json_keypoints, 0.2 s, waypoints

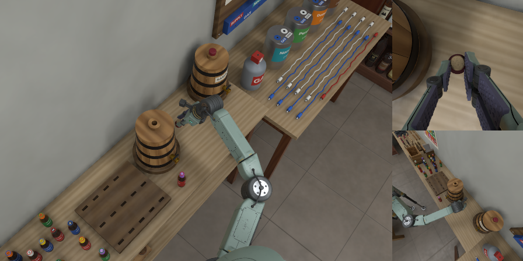R 917 -48 48, 32 39 -86, 78 -63 0, 19. Base. Camera 62 181 1496, 48 -17 -86, -24 -97 6
{"arm": {"points": [878.9, -95.2, 152.1, 901.4, -36.0, 48.3, 932.2, -60.7, 48.4]}, "base": [0.0, 0.0, 0.000]}

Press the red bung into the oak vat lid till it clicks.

{"arm": {"points": [875.4, -99.8, 165.8, 901.4, -44.5, 61.5, 924.3, -62.9, 61.6]}, "base": [0.0, 0.1, 0.000]}
